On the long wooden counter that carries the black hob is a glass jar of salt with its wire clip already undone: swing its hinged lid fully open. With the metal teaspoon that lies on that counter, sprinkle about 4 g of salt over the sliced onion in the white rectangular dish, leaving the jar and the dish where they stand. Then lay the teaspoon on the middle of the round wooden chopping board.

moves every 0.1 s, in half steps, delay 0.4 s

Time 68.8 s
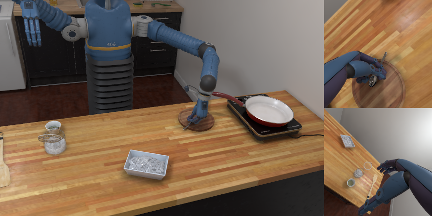C534 R376631563500600500532500405116t515473639i523611642m506611642r489612637e286596676 L561736576468582547477445580000t517462643i526451644m505458640r491468569e592688692

R504498499 L504520503504498501500t499511498i498480498m501462504
Lt499504499i498483498m501459503
Li497485499m500460503
R504496501 L505526507i497487499m500459503
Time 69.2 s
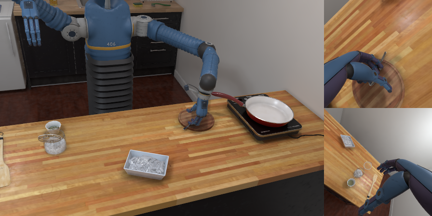C534 R376631563500600500532500405116t515473639i523611642m506611642r489612637e286595676 L561734576469583547477446581062t516504642i525421643m506433637r491468570e592688692

Lt500499500m499459503
Lm499458503
Li498494500
L506528503m498459503
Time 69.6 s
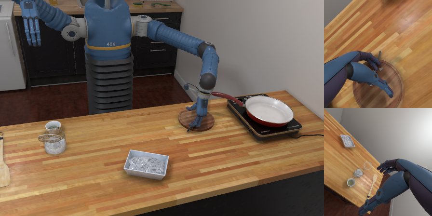C534 R376631563500600500532500405116t515473639i523611642m506611642r489612637e286595676 L561734576469583546476446581077t515508641i524409641m507422636r491468570e592687692

L506528503i498496500
L508526499i499497500
L509524495i499497501m497460503
L511522490i500499501m497461503
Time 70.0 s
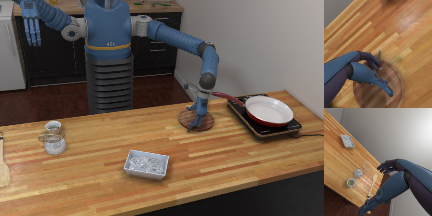C534 R376631563500600500532500405116t515473639i523611642m506611642r489612637e286595675 L561734576469583545476447581078t515506642i523407641m507419637r491468570e592687692

L514518484i501500501m496462502
L517492478i501503500m496467501
L520456471i501503500m495474500
L518424467m497481500e459458451
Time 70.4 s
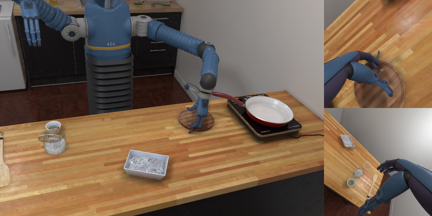C534 R376631563500600500532500405116t515473639i523611642m506611642r489612637e286595675 L562733573469584545476447581082t515506642i522405642m508412639r491468570e591687690

L514404470i501502500m501509501e457448451
L513400474m503525502e458446457
L511412478t500500497i500501500m503524501
R503496504 L508436483m501514500
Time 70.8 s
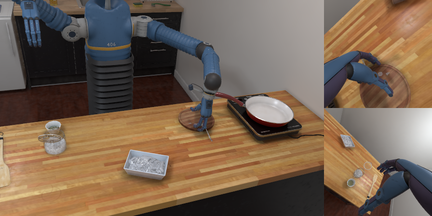C534 R377632562500600500532500405116t515473639i523611642m506611642r489612637e286596676 L566726567468582548476444579096t515506642i523409642m503381641r491468570e585682683

L506458487t499503500
R504498501 L505482495t499503500m500502500
R503498504 L504494501t500497498
Lt501496499
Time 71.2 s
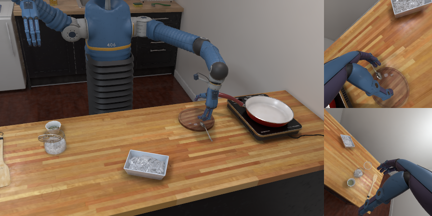C534 R376631563500600500532500405116t515473639i523611642m506611642r489612637e286596676 L568707561467581548476443579081t515506642i524411642m506409643r491468570e578672676

hold
Lt500502499i500501500m500501499
L502498502498506502500t500499500i500504500m500505500
L506500501494514503500t500495501i500508500m500508500
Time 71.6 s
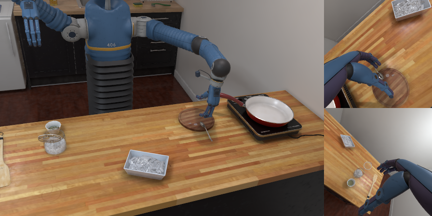C534 R376631563500600500532500405116t515473639i523611642m506611642r489612637e286596676 L568705560467581549476443579082t515507642i524411642m506410643r491468570e577671675

L508504499489528506500t500491501i500510500m500510500
L512508498485542510500t500490501i500510500m500510500
L516512498481550513500t500491501i500510500m500510500
L518514498479556513500t500491501i500510500m500510500
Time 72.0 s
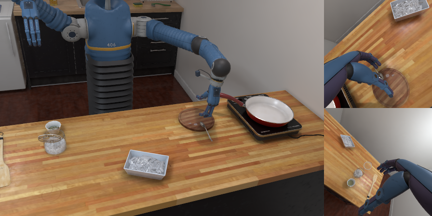C534 R376631563500600500532500405116t515473639i523611642m506611642r489612637e286596676 L569705560469582549481445581075t515505642i524415642m506416642r491468570e577671675

L516516498478558513500t499491501i500510500m500510500e486516484
L516518498478558513500t499490501i500505500m500505500
L518518500478558513500t500495500i500505500m500505500
L518526502479560513500t500496500
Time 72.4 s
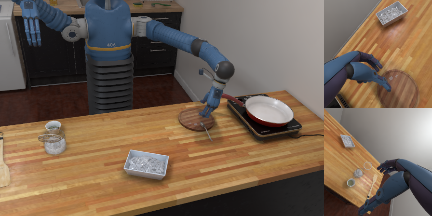C534 R376631563500600500532500405116t515473639i523611642m506611642r489612637e286596676 L572708559480586547516455588048t515492644i524429642m506429642r491468570e576676674

L520526499479560513500t501500500i500501500m500501500
L518524500478560513500t500495500i500503499m500502499
L518528502478558513500t500499500i500501500m501500500
L518530502479558511500
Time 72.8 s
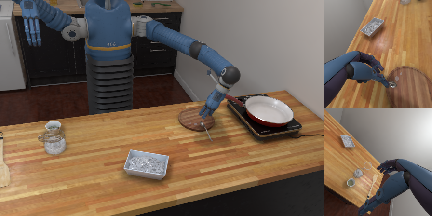C534 R376631563500600500532500405116t515473639i523611642m506611642r489612637e285596676 L576714557490591539556473578032t515484644i524437642m506437642r491468570e573679671

L514538500483548508500t500499500i500499500m500499500
L508546503489534506500
L505540507494518503500e423490452
L499524508e454496474
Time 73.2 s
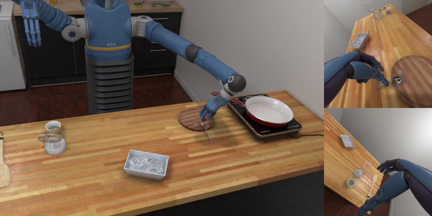C534 R376631563500600500532500405116t515473639i523611642m506611642r489612637e286596676 L580719556495596528584489554028t515481644i524438642m506438642r491468570e568681667

L497512510
L500502512500500500500
hold
L495496509
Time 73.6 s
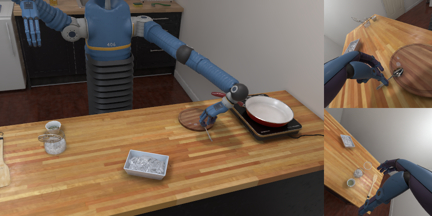C534 R376631563500600500532500405116t515473639i523611642m506611642r489612637e286595676 L582729554496597522594496535028t515480644i524437642m506437642r491468570e552679656

Le502508502
hold
hold
L499502508498500498500
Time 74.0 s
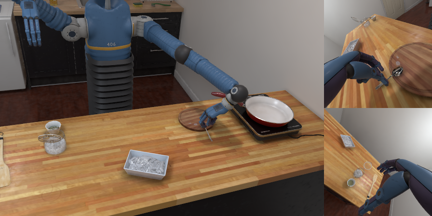C534 R376631563500600500532500405116t515473639i523611642m506611642r489612637e286595676 L583730555496597522593496535028t515480644i524437642m506437642r491468570e551679655

L497510510496500497500
L495522511492500497500
L499532510490500497500
R503496504 L497532504492500497500
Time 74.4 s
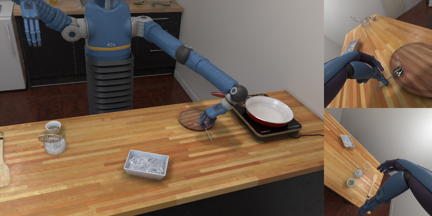C534 R376631563500600500532500405116t515473639i523611642m506611642r489612637e286596676 L582730554497598522594495535028t515480644i524437642m506437642r491468570e553680656

L496528503
L499524504498500500500
L498518502
L501512504
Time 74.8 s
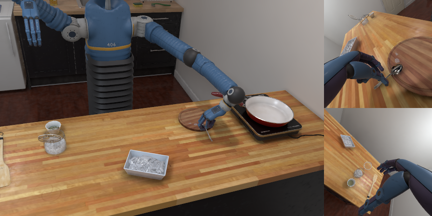C534 R376631563500600500532500405116t515473639i523611642m506611642r489612637e286596676 L582736555500599516593494535028t515480644i524437642m506437642r491468570e567689666

L499506504
L501502506
hold
hold
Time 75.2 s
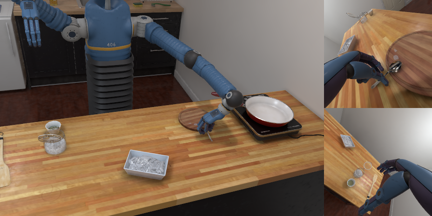C534 R376631563500600500532500405116t515473639i523611642m506611642r489612637e286596676 L582741554500599516593495535028t515480644i524437642m506437642r491468570e567692666

hold
hold
hold
L499496506
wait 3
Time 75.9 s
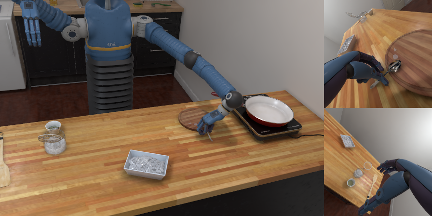C534 R376631563500600500532500405116t515473639i523611642m506611642r489612637e286596676 L582742554500599516593495535028t515480644i524437642m506437642r491468570e567692667

Lt500497500i500503500m500503500
Lt500495500i500504500m500505500
Lt500495500i500504500
Lt500495500i500505500m500505500
Lt500496499i500505500m500505500
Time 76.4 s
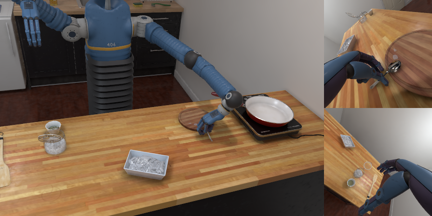C534 R376631563500600500532500405116t515473639i523611642m506611642r489612637e286596676 L582742555500599516593495535028t515480644i524437642m506437642r491468570e568692667

Lt500496499i500505500m500505500
Lt500495499i500505500m500505500
Lt500495499i500505500m500505500
Lt499500500i500501500m500502500
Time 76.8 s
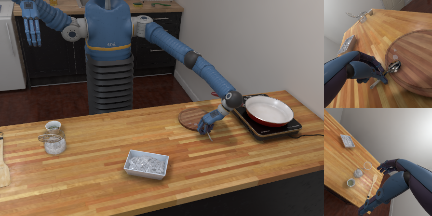C534 R376631563500600500532500405116t515473639i523611642m506611642r489612637e286596676 L582742555500599516593495535015t515473644i524444642m506443642r491468570e568692667

Lt500497500i499502499m500502499
Lt500492500i499504498m500503498r500500496
Lt501491500m500503498
Lt501491499r500500496
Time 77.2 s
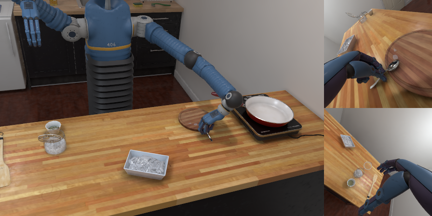C534 R376631563500600500532500405116t515473639i523611642m506611642r489612637e286596676 L582741555500599516593495535004t515467644i524448643m506448643r491468570e568692667

Lm500504498r500499496
Li499504498
Lr500499497
Lr500499497
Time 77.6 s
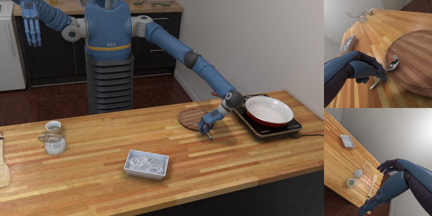C534 R376631563500600500532500405116t515473639i523611642m506611642r489612637e286596676 L582742555500599516593495535004t515467644i524449642m506448642r491468567e568692667

hold
Lr500499497
hold
Lr500498498
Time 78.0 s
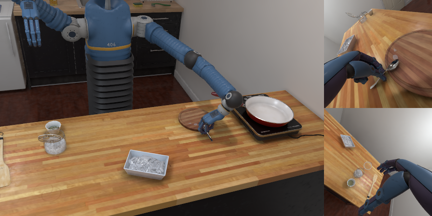C534 R376631563500600500532500405116t515473639i523611642m506611642r489612637e286596676 L582742555500599516593495535003t515466644i524448642m507448642r491467562e568692667

hold
hold
L499492504
L499484506
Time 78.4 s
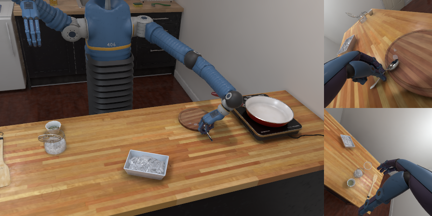C534 R376631563500600500532500405116t515473639i523611642m506611642r489612637e286596676 L582742555500599516593495535003t515466644i524448642m507448642r491465558e568692667

L501470506
L501462508
L495458521496498501500
L491458538494494499500
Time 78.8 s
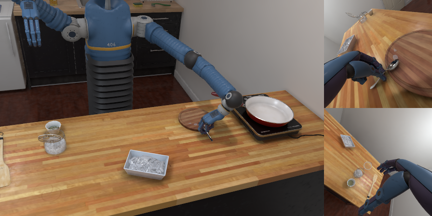C534 R376631563500600500532500405116t515473639i523611642m506611642r489612637e286596676 L582741555500599516593495535003t515466644i524448642m507448642r491464558e568692667

L489470558492490501500e582524584
L483480571490488501500
L482486577488486502500
L478490578488488504500
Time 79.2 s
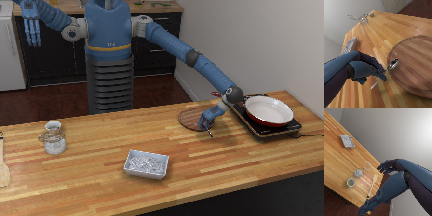C534 R376632563500600500532500405116t515473639i523611642m506611642r489612637e286596676 L581734557500599514593495536003t515466644i524448642m507448642r491464558e576692675

L478490576490488503500
L479492571490488503500e547520585
R498496502 L485504554492490503500e535512568
L493518535494494503500e520514542
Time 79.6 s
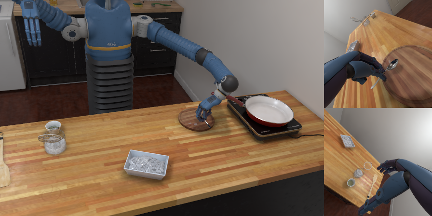C534 R376631563500600500532500405116t515473639i523611642m506611642r489612637e285596676 L577730571500600506589497545003t515466644i524448642m507448642r491464558e594699697

L494520517e506514517
L499512506e498512502
L498504502
hold
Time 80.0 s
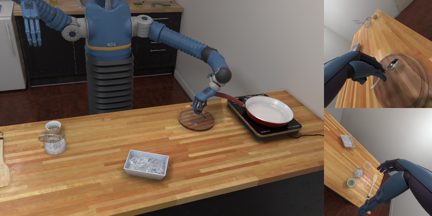C534 R376631563500600500532500405116t515473639i523611642m506611642r489612637e286596676 L573730583499600500586501551003t515466644i524448642m507448642r491464558e602702713

L498496502
R501496504 L500496502
hold
hold
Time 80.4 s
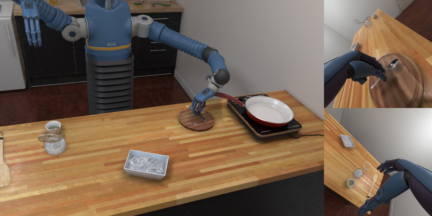C534 R376631563500600500532500405116t515473639i523611642m506611642r489612637e286596676 L573733585498600499586502552003t515466644i524448642m507448642r491464558e603703714

L500496500
hold
L500496500
hold
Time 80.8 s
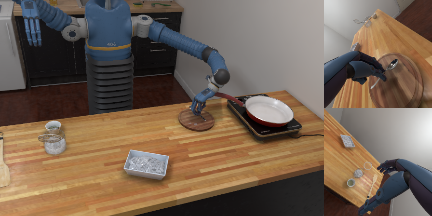C534 R377631563500600500532500405116t515473639i523611642m506611642r489612637e286596676 L573733585498600499586502552003t515466644i524448642m507448642r491464558e602703714

hold
L498496502
hold
L498498502502500500500
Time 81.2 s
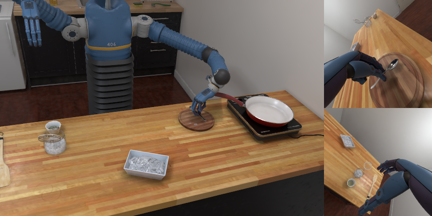C534 R377631563500600500532500405116t515473639i523611642m506611642r489612637e286596676 L573733584498600499586502552003t515466644i524448642m507448642r491464558e602703713

L498502502504504501500
R498498502 L498506500508506503500
L498510498510508503500
L500512498513508504500
L498514500513508504500
R499496504 L498512500513508504500
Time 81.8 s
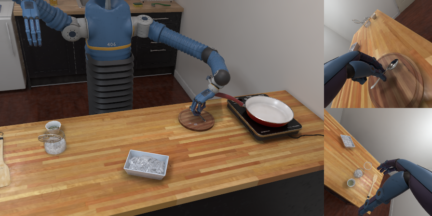C534 R377631563500600500532500405116t515473639i523611642m506611642r489612637e286596676 L573734584497600503587502550003t515466644i524448642m507448642r491464558e601703711

L498508500508508503500
L498504500506506501500
hold
L500498502
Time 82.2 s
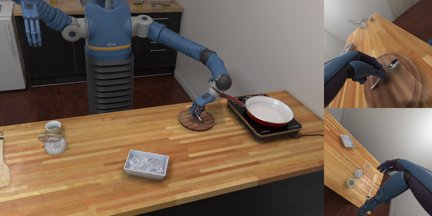C534 R376631563500600500532500405116t515473639i523611642m506611642r489612637e286596676 L573738584494599512590500544003t516466644i524448642m507448642r491464558e598704705

hold
hold
hold
Lt501497500i499502499m500502499
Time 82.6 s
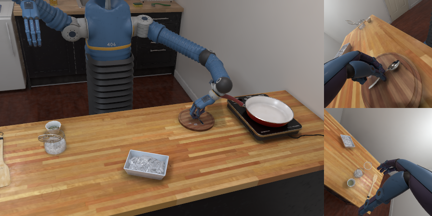C534 R376631563500600500532500405116t515473639i523611642m506611642r489612637e286596676 L572739584494599515591499542003t516466644i524448642m507448642r491464558e597704703

Lt500501500i500500501m500501500
Li500499500m500499500
hold
Lt500501500i500499499m500499500
Lm500499500
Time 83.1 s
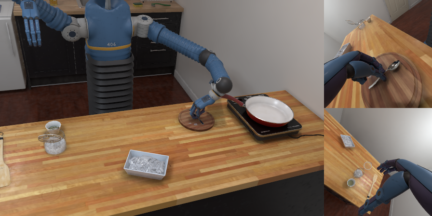C534 R376631563500600500532500405116t515473639i523611642m506611642r489612637e286596676 L572739584494599515591499542004t516467644i524447642m507448642r491464558e597704703

Lt500506501i500495500m500495500r500500501
Lt499510501i500492500m500492500r500502505
Lt499512500i500490500m500490500r500502506
Lt499511500i500490500m500490500r500502507
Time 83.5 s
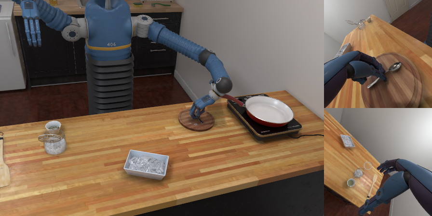C534 R376631563500600500532500405116t515473639i523611642m506611642r489612637e286596676 L572739584494599515591499542007t516468644i524446642m507447642r491464558e597704703

Lt500511500i500490500m499490500r500502506
Lt500510500i500491500m499490500r500502505
Lt500507499i500495500m500495500r500501504
hold
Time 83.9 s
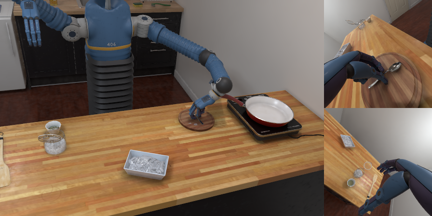C534 R376631563500600500532500405116t515473639i523611642m506611642r489612637e286596676 L572739584494599515591499542028t515479644i524436642m507437642r491466563e597704703

hold
hold
hold
hold
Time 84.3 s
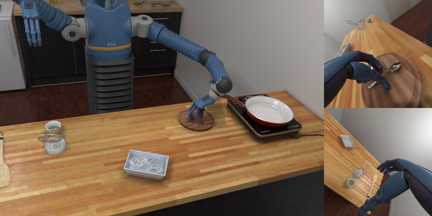C534 R376631563500600500532500405116t515473639i523611642m506611642r489612637e286596676 L572739584494599515591499542050t515491644i524426642m506426642r491468570e597704703

L500494502
L500492502
L498484502
L498474502
L500458502
L500440502e498472488
L500422502
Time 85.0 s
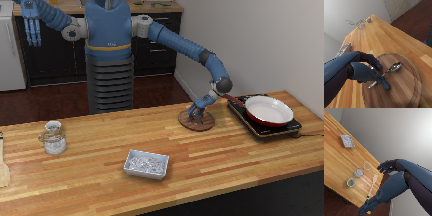C534 R376631563500600500532500405116t515473639i523611642m506611642r489612637e286596676 L572738584494599515591499542050t515491644i524426642m507426642r491468571e597704703

L501410504
L498408502
L498416502
L498434502e494466485
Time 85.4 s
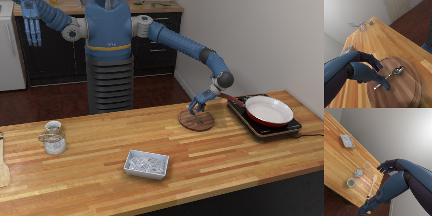C534 R376631563500600500532500405116t515473639i523611642m506611642r489612637e286596676 L572728584494599515591499542050t515491644i524426642m507426642r491468571e597700702

L500454502e494476489
L501474504
L500488502
hold
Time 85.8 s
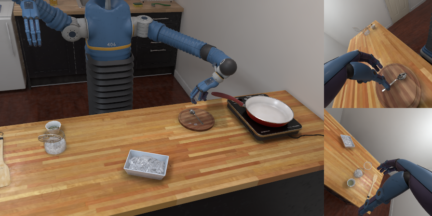C534 R376631563500600500532500405116t515473639i523611642m506611642r489612637e286596676 L572709584494599515591499542050t515491644i524426642m507426642r491468571e597691700

hold
L501498504
hold
hold
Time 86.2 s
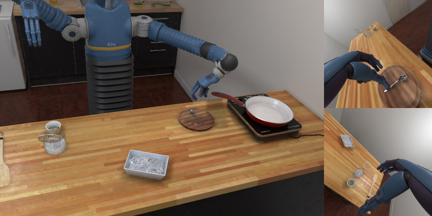C534 R376631563500600500532500405116t515473639i523611642m506611642r489612637e286596676 L572706584494599515591499542050t515491644i524426642m507426642r491468571e596689699

L501498504
hold
hold
hold
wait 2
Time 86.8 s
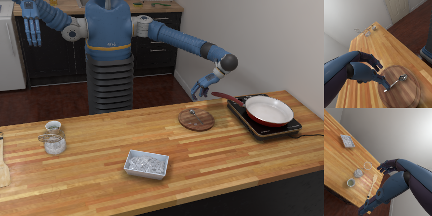C534 R376631563500600500532500405116t515473639i523611642m506611642r489612637e286596676 L572707584494599515591499542050t515491644i524426642m507426642r491468571e597690699

hold
hold
hold
hold
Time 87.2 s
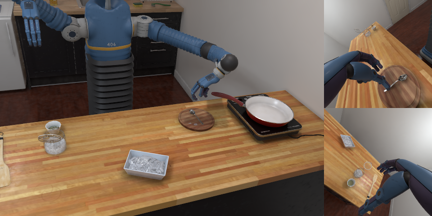C534 R376631563500600500532500405116t515473639i523611642m506611642r489612637e286596676 L572707584494599515591499542050t515491644i524426642m507426642r491468571e597690699

hold
hold
hold
hold
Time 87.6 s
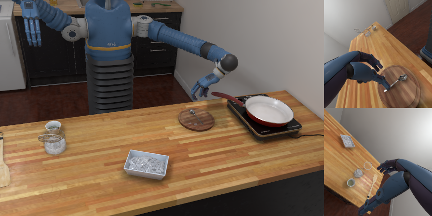C534 R376631563500600500532500405116t515473639i523611642m506611642r489612637e286596676 L572706584494599515591499542050t515491644i524426642m507426642r491468571e597690699

done
